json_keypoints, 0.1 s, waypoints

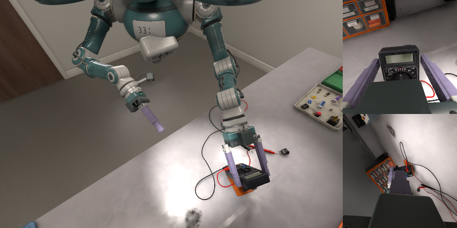R 447 93 134, 55 70 -45, -69 8 -72, 0. L 546 375 92, 73 37 -58, 46 -89 0, 80. Camera 723 196 562, -61 -14 -78, -17 98 -5
{"right": {"points": [381.2, 8.2, 188.2, 454.1, 91.8, 141.3, 440.3, 93.4, 126.9]}, "left": {"points": [458.4, 329.9, 161.2, 568.3, 330.4, 91.8, 522.8, 419.0, 91.9]}}

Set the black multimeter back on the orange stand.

{"right": {"points": [381.0, 8.4, 188.1, 453.9, 92.0, 141.2, 440.0, 93.6, 126.8]}, "left": {"points": [428.8, 316.1, 193.4, 538.6, 315.5, 123.9, 493.9, 404.5, 123.8]}}
